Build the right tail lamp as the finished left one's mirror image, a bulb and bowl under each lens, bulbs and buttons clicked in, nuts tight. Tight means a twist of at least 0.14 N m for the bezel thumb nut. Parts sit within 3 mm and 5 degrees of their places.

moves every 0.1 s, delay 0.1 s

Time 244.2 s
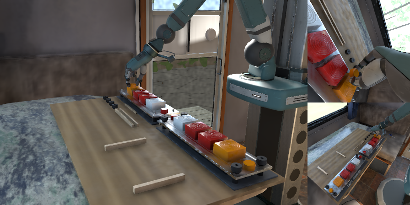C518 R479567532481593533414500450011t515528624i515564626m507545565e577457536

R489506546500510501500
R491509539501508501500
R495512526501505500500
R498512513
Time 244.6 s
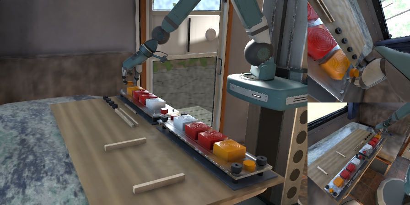C518 R475570550485592535408500462011t515528624i515564626m507545565e572459541

R499508506
hold
hold
hold
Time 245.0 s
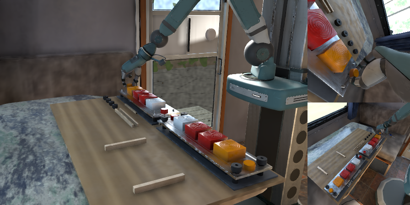C518 R474573553486592536407500463011t515528624i515564626m507545565e569460542

R501500499
R501501499
R500502499
R500504500
R500504500
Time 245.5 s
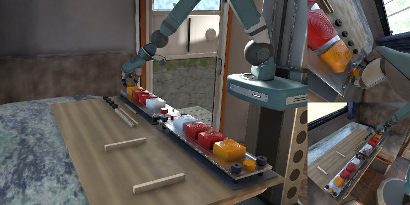C518 R475573553486592536407500463011t515528624i515564626m507545565e569460542

R500505500
R500505500
R500504500
R500503500
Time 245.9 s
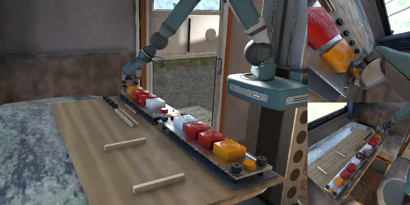C518 R474575553486592536407500463011t515528624i515564626m507545565e567461542

hold
hold
hold
Rt500504499i501496499
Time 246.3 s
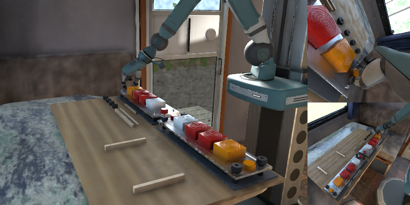C518 R474576553486592536407500463011t515528624i515564626m507545565e567461542

Rt499500500i500499500
Rt500498500i500502500
Rt500496500i499504500
Rt501494500i500507500m500500502
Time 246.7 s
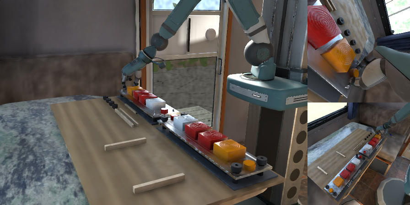C518 R474576553486592536407500463014t515526625i515565626m507545565e567461542

hold
Rt500499500i500503500m500498505
Rm499499507
R500497500499501500500t500502500i500499499
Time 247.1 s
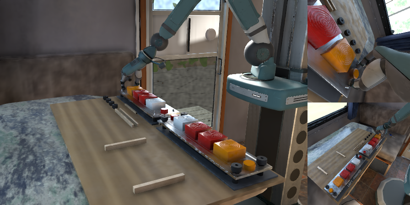C518 R474576553486592536407500463021t515522624i515571626m507544568e567461542

R500491500m500500504
R498487501497503500500m500500502
R496489502494507500500
R494494502491511499500
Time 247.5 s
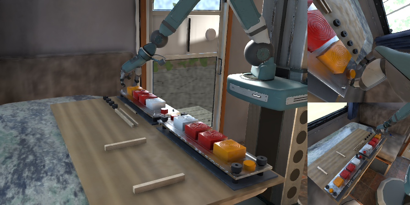C518 R474573553487593534406499467019t515523624i515570625m506543574e569460542

R493497502490512499500
R494499502489513498500
R494499503489514498500
R493499503489514499500
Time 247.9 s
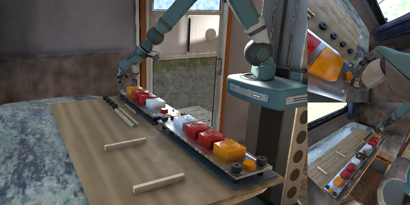C518 R472572553495598521401498484019t515523624i515570625m506543574e568461543

R493499503489514499500
R494500503490514499500
R494500503491513499500
R495500502492510499500
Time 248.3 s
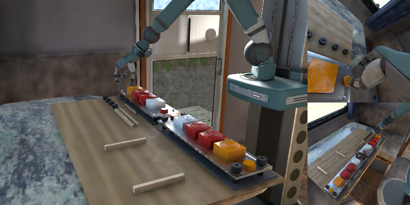C518 R469572554499600507400499504019t515523624i515570625m506543574e566462544

R496500501495507500500
R499502501497504500500
R500504501
R500506500
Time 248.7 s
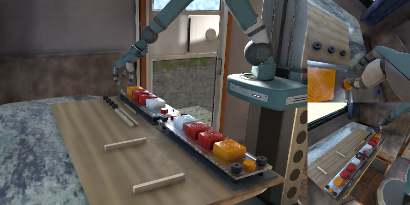C518 R468572554500600500401500513018t515523624i515570625m506543574e564463544

R500507500500500500500
R500509500
R500511500
R500512500
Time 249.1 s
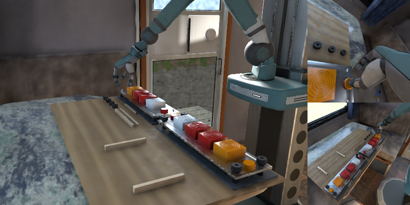C518 R468573554500600500401500514018t515523624i515570625m506543574e563464544

R501513500
R501514500
hold
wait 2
R500507501t502499501
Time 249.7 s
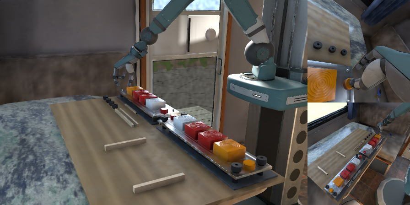C518 R468573554501600500401501514018t514524624i515570625m506543574e563464544

R500501501
R500495501
R501491500
R500491500
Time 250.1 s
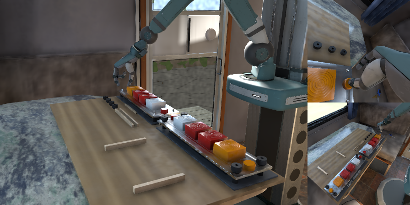C518 R468572554501600500401501514019t516523625i515570625m506543574e564464544

R500496500t499500500
hold
hold
Ri500502501m500500501
Rt500492501i501511502m499501512
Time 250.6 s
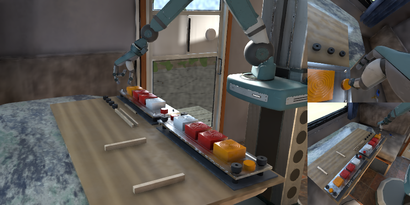C518 R468570554500600500401500514019t515523625i515570625m506543574e565463544

Rt500480501i503522502m498514534
Rt500470499i506528499m498544547
Rt500472497i505522497m500558538
Ri506514497m502545519
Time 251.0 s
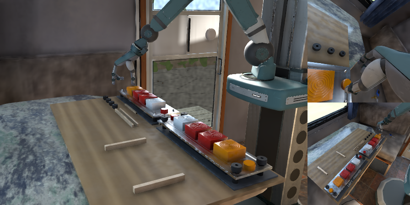C518 R468571554500600500401500514066t515500625i519596627m504567617e565463544

Rm502527503
Rm501511499
Ri501501500
Rt500508501i500494501m500496499
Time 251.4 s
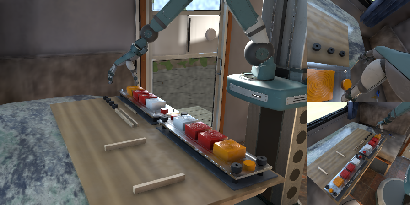C518 R468571554500600500401500514096t515488623i524606624m506605625e565463544

R500499500t500518502i500485501m500488500
R500498500m500487500
R498497499t500514501i500489500m500487501
R496497498t500511500i500489500m500488500
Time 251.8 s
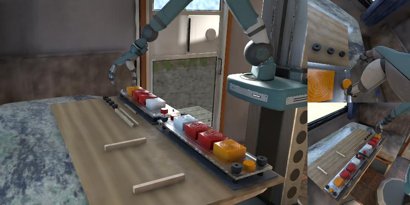C518 R468570554500600500401500514074t515504625i524591625m506594625e565462544

R494498496500499500500t500511500i500488500m500488500
R493500494t500510500i500489500m500488500
R492500493500498500500t500509500i500488500m500488500
R490500493t500509500i500495500m500490500
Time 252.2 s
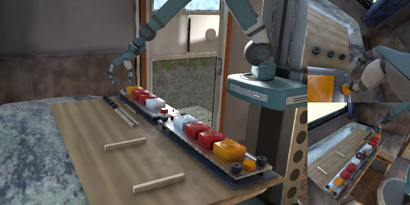C518 R466569552500600500401500513048t515516625i524578626m506579625e564463544

R489499492500498500500t500502500i500495500m500495500
R487500491500498500500t500504500i500497500m500497500
R486500490500498500500t500502499i500496499
R485500490500498500500i500498500
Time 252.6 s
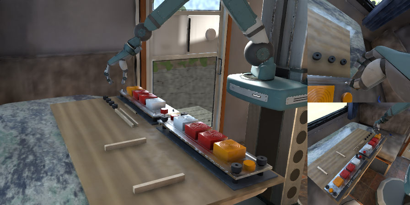C518 R461569549500600500400500510035t515521625i524571626m506571625e561465543

R486500489500498500500t500501500
R486501489500498500500
R486502490500498501500
R487504491500498501500
